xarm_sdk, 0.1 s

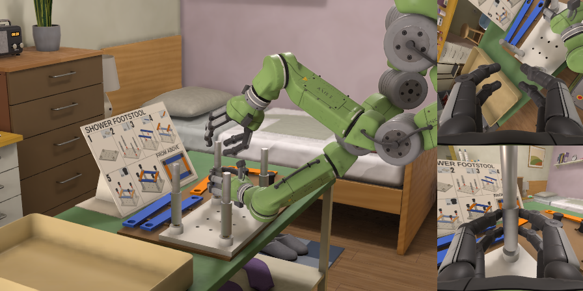R 602 -231 112, 72 -70 1, -70 -72 0, 22, tips 19 -18 146, 18 20 146, -18 20 146, -18 -18 146. L 521 64 312, 62 -19 -76, -76 -39 -52, 32, tips 19 24 146, 18 -24 146, -18 -24 147, -18 24 146. Base. Camera 141 1481 741, 25 -93 -29, -96 -26 1
right.set_servo_cartesian([602.2, -231.2, 112.0, 9.2, -89.4, 126.7])
right.set_gripper_position(148)
right.move_thumb(18.6, -18.1, 145.6)
right.move_index(18.4, 19.8, 145.6)
right.move_middle(-18.4, 19.7, 145.7)
right.move_ring(-18.4, -18.2, 145.7)
left.set_servo_cartesian([520.9, 63.7, 311.9, -146.0, -22.7, -77.2])
left.set_gripper_position(217)
left.move_thumb(18.6, 24.2, 146.4)
left.move_index(18.4, -24.0, 146.4)
left.move_middle(-18.4, -24.1, 146.8)
left.move_ring(-18.4, 24.1, 146.5)
base.move(0.0, 0.0, 0.0)

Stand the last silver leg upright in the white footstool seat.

right.set_servo_cartesian([602.1, -231.8, 108.6, 18.9, -89.7, 117.0])
right.set_gripper_position(152)
right.move_thumb(18.5, -18.9, 145.5)
right.move_index(18.4, 20.8, 145.6)
right.move_middle(-18.4, 20.7, 145.7)
right.move_ring(-18.4, -19.2, 145.7)
left.set_servo_cartesian([521.4, 63.5, 311.8, -146.0, -22.7, -77.1])
left.set_gripper_position(218)
left.move_thumb(18.6, 24.2, 146.5)
left.move_index(18.4, -24.0, 147.1)
left.move_middle(-18.4, -24.0, 146.9)
left.move_ring(-18.4, 24.0, 145.9)
base.move(0.1, 0.1, 0.0)
